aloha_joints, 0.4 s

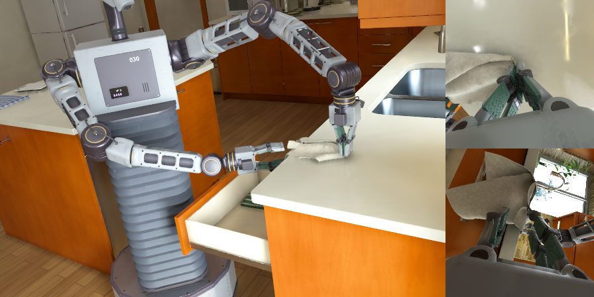R joints 54 -14 -93 55 -140 -15 -73, 483 455 906, 19 98 0, 1 0 100, 50. L joints -57 131 16 59 137 -66 120, 618 633 947, 0 0 -100, 71 71 0, 2. Torso joints 345. Camera 1808 94 1546, -91 12 -39, 19 97 -14
[-0.986, 2.294, 0.271, 1.034, 2.394, -1.147, 2.099, 0.02, 0.946, -0.253, -1.627, 0.964, -2.437, -0.256, -1.281, 0.44, 0.345]

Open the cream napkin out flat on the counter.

[-0.986, 2.295, 0.271, 1.034, 2.395, -1.148, 2.100, 0.02, 0.956, -0.289, -1.639, 0.914, -2.433, -0.268, -1.266, 0.44, 0.345]
